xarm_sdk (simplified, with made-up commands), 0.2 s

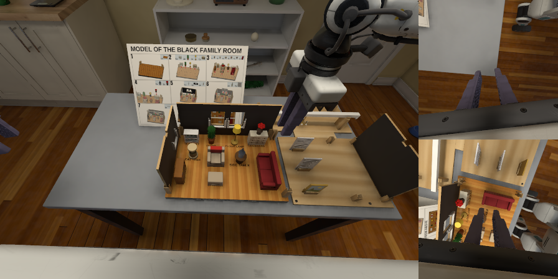R 440 -182 218, 0 1 -100, -100 -9 0, 20. L 330 410 286, 0 0 -100, -97 -23 0, 30. Base. Head 2 54. Camera 143 3 564, 59 2 -81, 3 -100 0
right.set_servo_cartesian([440.2, -181.7, 218.0, -179.9, 0.7, -85.0])
right.set_gripper_position(131)
left.set_servo_cartesian([329.8, 410.1, 286.1, -180.0, -0.2, -76.5])
left.set_gripper_position(200)
base.move(0.0, 0.0, 0.0)
head.move(1.9, 54.1)

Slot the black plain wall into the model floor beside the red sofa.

right.set_servo_cartesian([439.8, -232.6, 218.0, -179.9, 0.2, -101.5])
left.set_servo_cartesian([329.5, 409.8, 286.3, -180.0, -0.1, -76.5])
base.move(0.2, 0.0, 0.0)
